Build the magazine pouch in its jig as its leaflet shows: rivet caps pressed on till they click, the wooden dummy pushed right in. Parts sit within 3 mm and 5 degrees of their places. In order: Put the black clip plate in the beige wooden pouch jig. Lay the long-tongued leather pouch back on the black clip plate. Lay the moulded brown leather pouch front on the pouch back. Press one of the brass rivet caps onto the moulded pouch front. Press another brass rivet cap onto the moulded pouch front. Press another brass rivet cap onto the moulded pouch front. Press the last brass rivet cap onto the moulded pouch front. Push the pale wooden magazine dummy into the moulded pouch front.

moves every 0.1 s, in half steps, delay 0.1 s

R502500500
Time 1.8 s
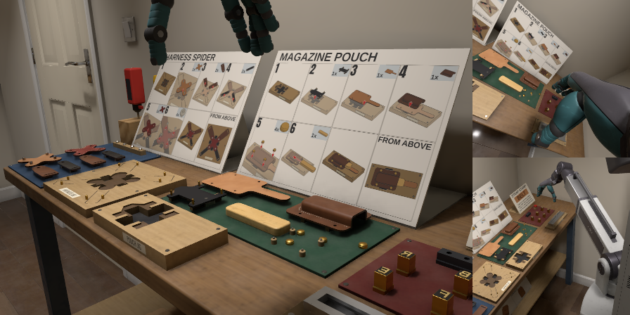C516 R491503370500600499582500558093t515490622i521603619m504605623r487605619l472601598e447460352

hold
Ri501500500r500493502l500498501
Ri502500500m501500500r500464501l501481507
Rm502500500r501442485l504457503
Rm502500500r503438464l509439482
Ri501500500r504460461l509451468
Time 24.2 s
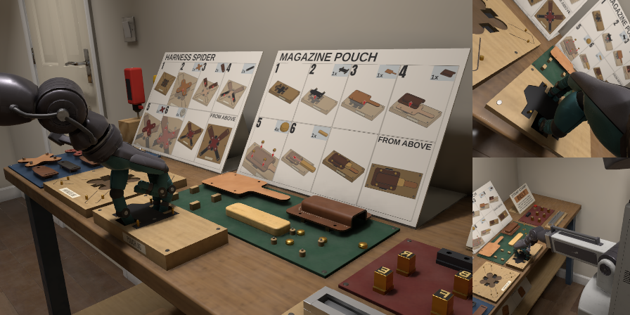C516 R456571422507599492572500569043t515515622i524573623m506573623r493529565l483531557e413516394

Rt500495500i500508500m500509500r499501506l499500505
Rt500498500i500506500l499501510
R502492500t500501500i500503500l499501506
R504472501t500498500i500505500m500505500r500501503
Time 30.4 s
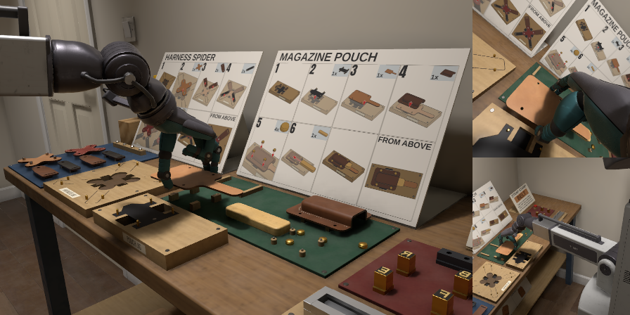C516 R474559437501600501573499568079t515502622i524595621m506595623r492529564l483531557e434508404

R435508430
R447514439
R468526463
R485534484
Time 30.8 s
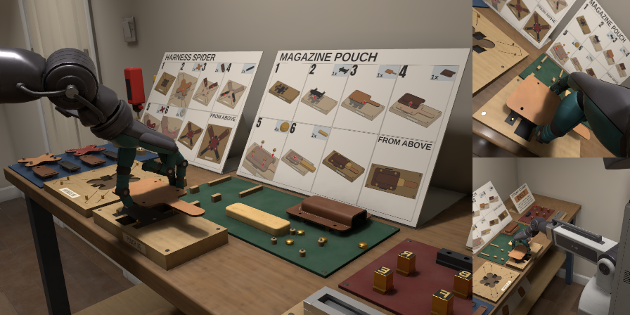C516 R459561421501600501574499568079t515502622i524595621m506595623r492529564l483531557e419508390

R497526495
R500508498498500500500
R502500500
hold
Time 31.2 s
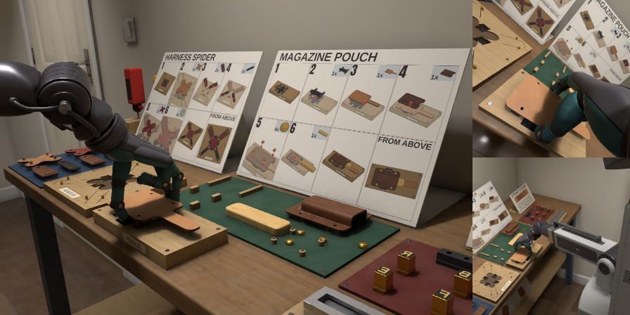C516 R458565420501600500574499568079t515502622i524595621m506595623r492529564l483531557e417512389

hold
R498502500
R496504499500502500500
R498506500
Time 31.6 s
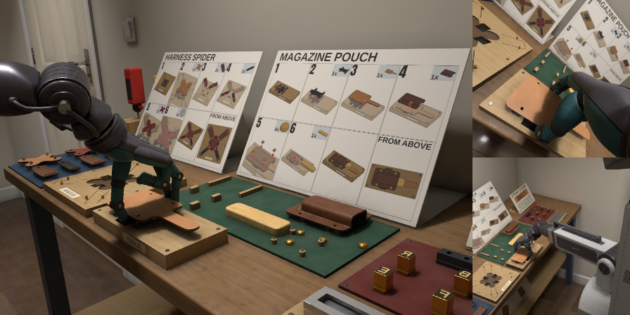C516 R457566420501600500574500568079t515502622i524595621m506595623r492529564l483531557e417512389

R500506500
R502506500
R502506500
hold
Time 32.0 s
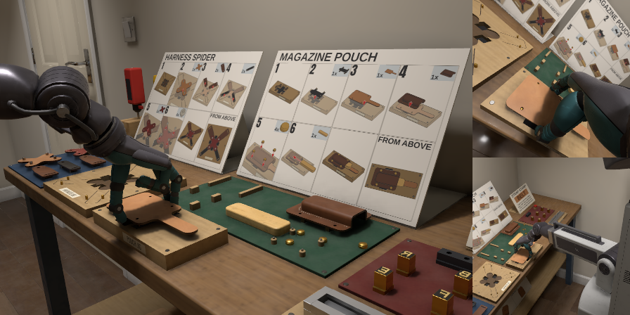C516 R457567420501600500574499567079t515502622i524595621m506595623r492529564l483531557e416513389

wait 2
R502502500t500508500i500497501m500495500r500500499
Rt500501500i500501500m500501500r500501500l501500500
Rt500499500r499500500l499500500
Rm500501500r500500499l499500500
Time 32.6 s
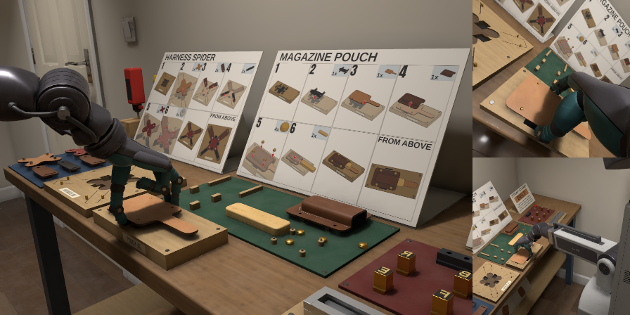C516 R457567420501600500574499567080t515501622i524596621m506596623r492529564l483531557e417514389

Rt500499500i500501500r500500499l500500501
Rt500499500m500501500l501500500
R500498500t500495500i500504499m500505500r500500501l501500501
R500494500t500491500i500506498m500508500r500500503l501500505
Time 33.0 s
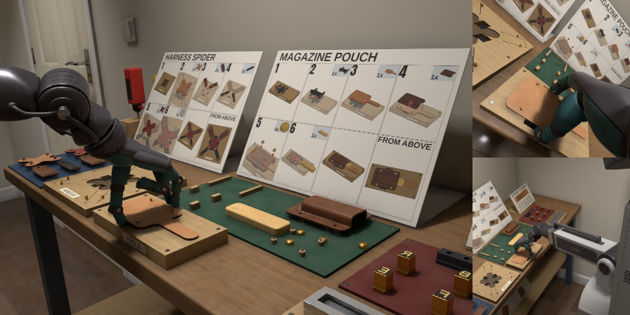C516 R457567420501600500574499567083t515500622i524598621m506597623r492529564l482530557e417514389

R502486500t500493500m500506500r499501510l500501509
R502480499t500497500i500502499m500502500l500500506
R502486499m500499500l500501508
Ri500499500r500501503l500501506
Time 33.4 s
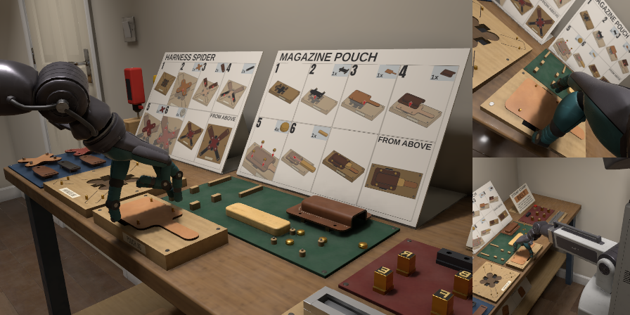C516 R457565419501600500574499567093t515492622i524603619m506604623r492530572l482531563e416511389

Rr500501503l500501503
Rr500501503l500501502
R502498500t500501500m500498500l500501503
R514484501t500505500i500497501m500495500
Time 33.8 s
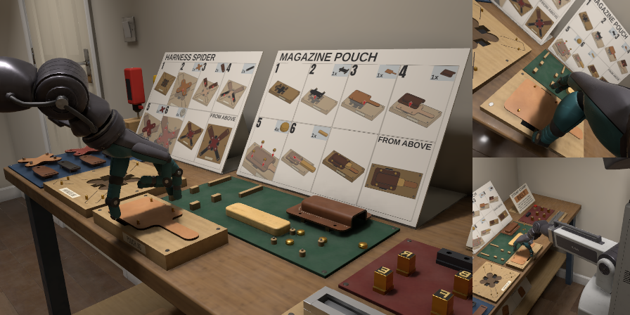C516 R457564419501600500574499567093t515492622i524602619m506603623r492531577l482532568e416511389

R531472500t500508500i500494502m500492500
R560476499t500510500i500491503m500490500
R587486499t500511500i500492502m500489500
R608494498t500510500i500493502m500495500
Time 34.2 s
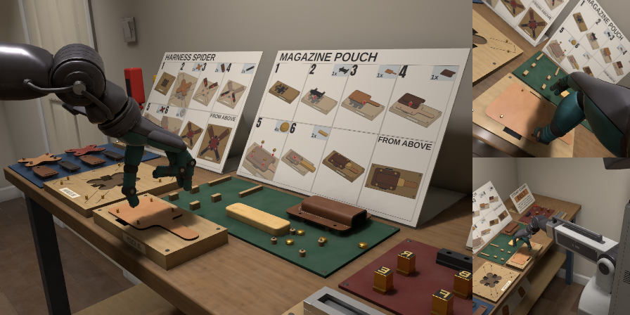C516 R466559419500600500574500567079t515501622i524595622m506594623r491531579l482532570e423508389

R616498498t500503500i500492501m500495500
R616498498t500501500m500497500
R616496498m500497500
R616496498t500502500
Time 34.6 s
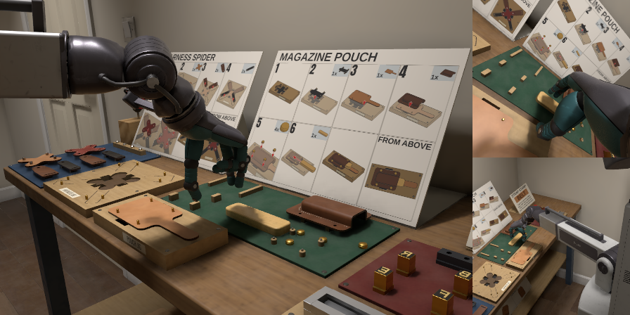C516 R490559419500600500574500567065t515507622i524586623m506587623r491531579l482532570e446507390

R616496498t500501500i500499500m500498500r500500499
R616496498t500507499i500496500m500495499r500499497l501500498
R614498498t500499500i500501500m500499500r500500499l500500501
R608500498t500499500m500501500
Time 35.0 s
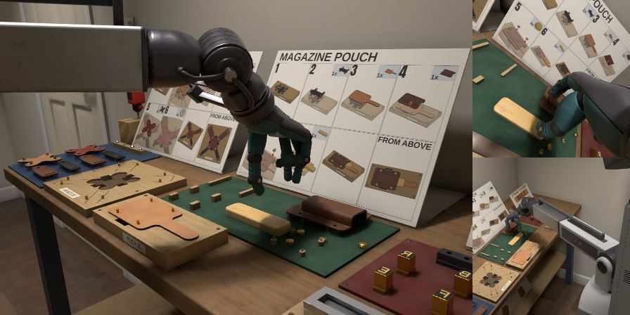C516 R515557418500600500574500567058t515511622i524584623m506584623r492531578l482532569e470506390

R595504499500500498500t500498500
R566518500
R535530499
R515522500
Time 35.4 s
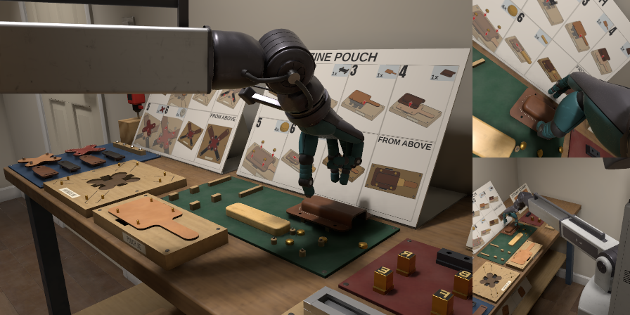C516 R532560418500600500574500567062t515509622i524586623m506586623r491532578l482532570e489508390

hold
hold
hold
hold
R498514500t500501500i500498500m500498500
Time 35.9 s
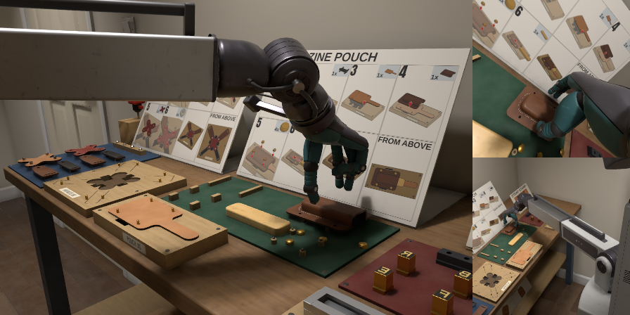C516 R533562417500600500574500567062t515509622i524586623m506586623r491532578l482532570e491511390

R498526500t500504500i500495500m500495500
R500528500
R500522500t500504500i500495500m500495500
R500518500i500495500m500495500
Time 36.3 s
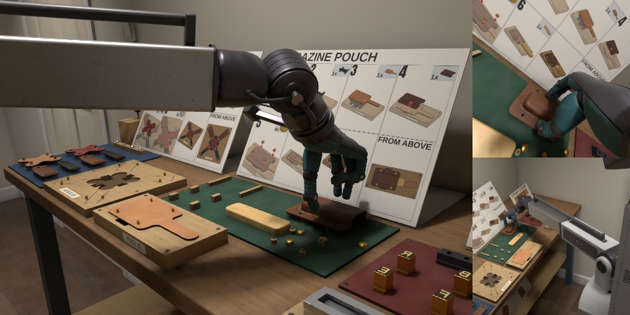C516 R533566417500600500574500567055t515512622i524582623m506582623r491532578l482532570e490514390

R500514500t500502500i500495500m500495500
Rt500502500i500495500m500495500
Rt500503500i500495500m500495500
Rt499503500i500495500m500495500
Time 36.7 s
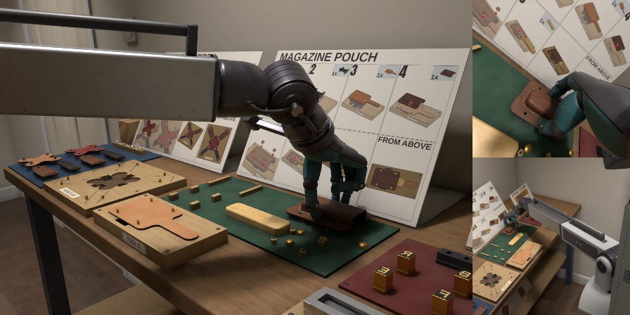C516 R532569417500600500574500567047t516515622i524577623m506576623r491532578l482532570e490517390

Rt499503500i500495500m500495500
Rt500504500i500495500m500495500
Rt500502500i500499500m500499500
Rt501508499i500497500m500497499r500499498l501500499
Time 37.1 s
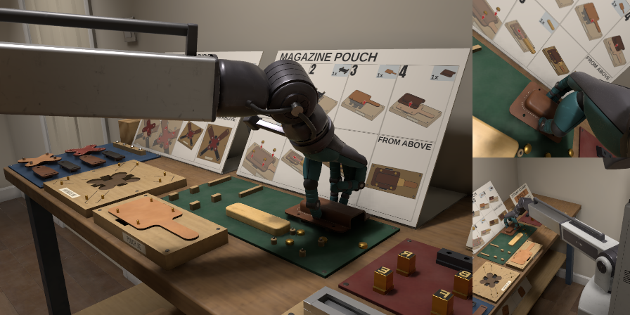C516 R532569417500600500574500567041t515516622i524572623m506571623r491532578l482532570e490517390

Rt501515497i499494499m500494498r500499496l502499496
Rt501516496i499493498m500493497
Rt501518496i499490498m500490497r500499496l502499496
R500494500r500499496l502499496
R500488500t501517497r500499496l501499496
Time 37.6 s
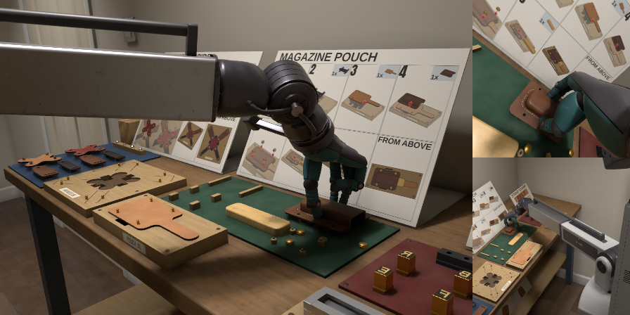C516 R532569417500600500574500567038t515518622i524571623m506571623r492530574l483530566e490517390

R500482500r500499496l501499496
R498476501r500499496
R487466503r500499496l501500498
R468462502
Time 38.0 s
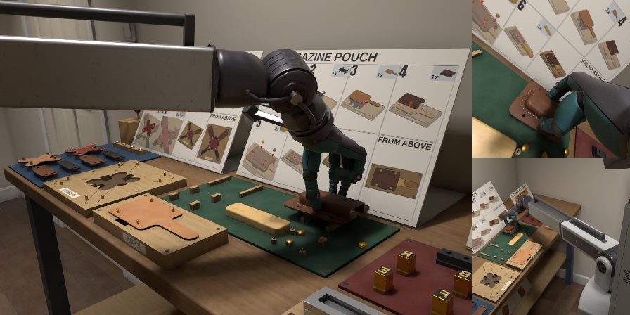C516 R532564417500600500574500567038t515518622i524571623m507571623r492529570l484529561e490514390

R437472503r500499496l500501499
R410488506
R393496508t502518496r500500496l500501499
R387498507500500502500
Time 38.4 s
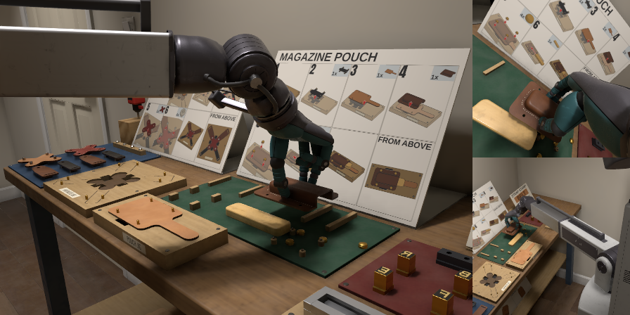C516 R517560418501600500574499567038t515518622i524571623m507571623r492528567l483530559e478509390

R385500506r500500497l500501499
R387500507
R387500507
R389500507r500501497l501500500
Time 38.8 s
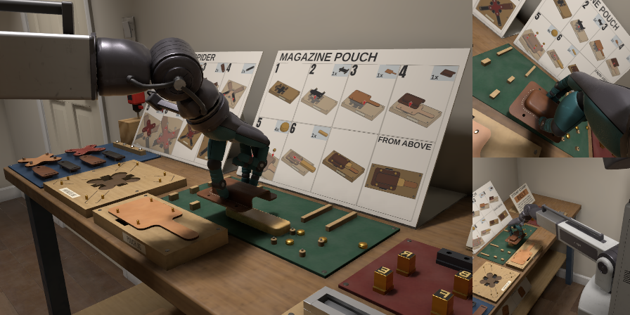C516 R493560420501600500574499567038t515518622i524571623m507571623r492528565l483531557e454508391

R389500507
R389500507
R397502507
R410504506
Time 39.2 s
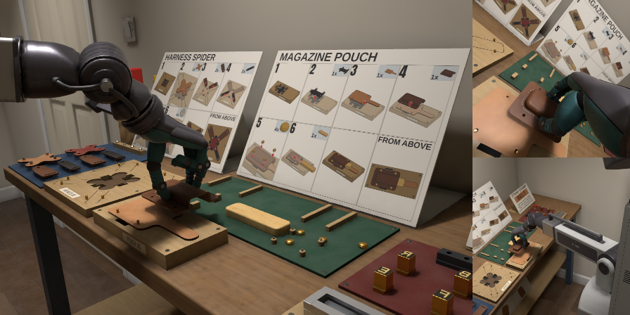C516 R469560421501600500574499567038t515518622i524571623m507571623r493529564l483531557e430508391

R437514505
R462520503
R483516502
hold
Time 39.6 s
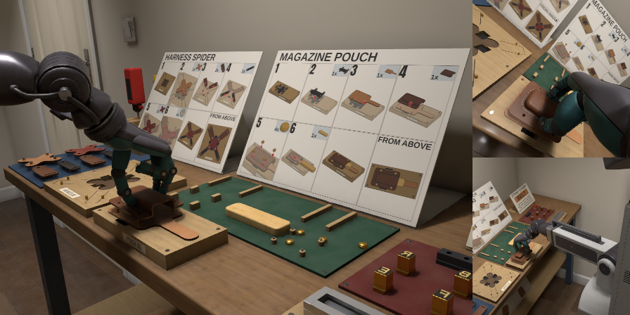C516 R457562422501600500574499567038t515518622i524571623m507571623r493529564l483531557e417509391

hold
hold
R502502500500498502500
R500506500
R500506500498498501500
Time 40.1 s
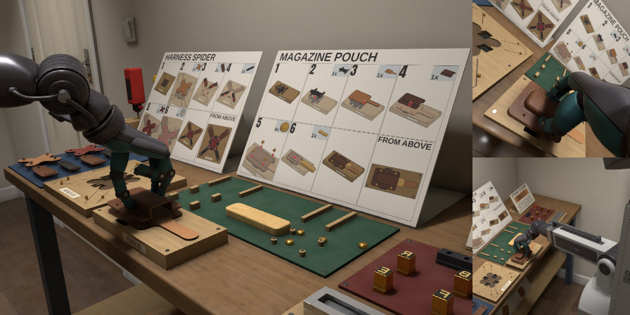C516 R456563422500600500574500567038t515518622i524571623m507571623r493529564l483531557e416510391

R502506500
R502506500500500500500
R502508500
R502508500
